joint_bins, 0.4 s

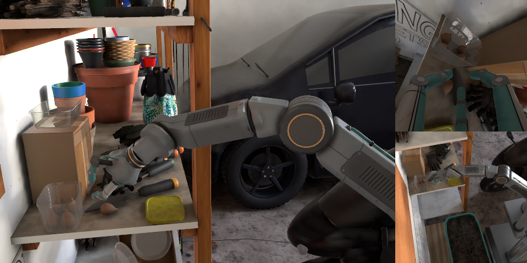R joints -65 48 58 -21 28 71, 424 735 92, 41 65 -64, 90 -20 38, 37, tips 0 -27 146, 23 13 146, -23 13 146. Torso joints 592. Camera -499 603 516, 95 -13 -30, -14 -99 -2

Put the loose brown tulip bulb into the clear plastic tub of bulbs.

133 128 136 135 131 118 98 128 124 128 132 130 128 124 130 128 128
